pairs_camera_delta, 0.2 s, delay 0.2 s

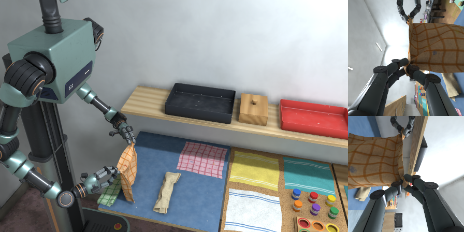R -256 246 1361, 78 -38 49, -6 -83 -55, 0, tips 0 -7 146, 12 3 148, -12 1 146. L -210 131 1533, 42 47 -78, 6 84 54, 0, tips 0 4 146, 12 -3 147, -12 -4 147. Base. Camera 1975, 2 -82 -56

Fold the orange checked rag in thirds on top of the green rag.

R: position x=-21 y=+10 z=+12 rotation rx=+0.3 ry=-0.6 rz=+0.0 grip=+1 thumb thumb_x=+0 thumb_y=+18 thumb_z=-10 index index_x=+0 index_y=-15 index_z=-8 middle middle_x=+0 middle_y=-12 middle_z=-6 | L: position x=-20 y=+10 z=+13 rotation rx=+0.0 ry=+0.4 rz=+0.3 thumb thumb_x=+0 thumb_y=-17 thumb_z=-10 index index_x=+0 index_y=+14 index_z=-7 middle middle_x=+0 middle_y=+14 middle_z=-7 | base forward=+0 left=+0 turn_left=+0.0
